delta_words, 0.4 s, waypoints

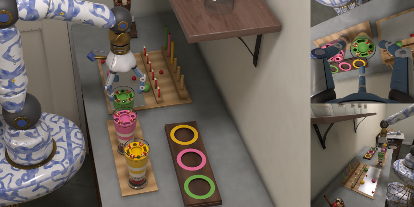R -99 1030 1220, 0 100 0, 59 0 81, 89, tips 0 -52 147, 45 26 147, -46 26 146. Base. Camera 2053, 0 67 74, 100 0 0

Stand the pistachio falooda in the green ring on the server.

R right 1 down 10 tipaway 0 open 1t500500500i499500500m501499500 B500500500
